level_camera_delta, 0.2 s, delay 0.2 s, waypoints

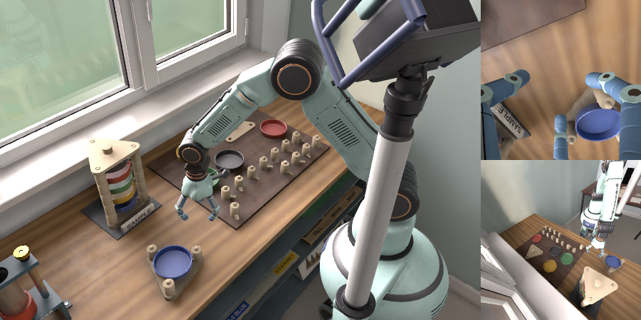R -107 928 817, -1 100 0, -2 0 -100, 76, tips 0 -51 147, 37 21 147, -38 22 147. Base. Camera 1041, 1 66 75, 100 -2 0

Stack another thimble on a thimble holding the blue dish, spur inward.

R540500590501500500470t500518500i488493500m511494500 B500500500
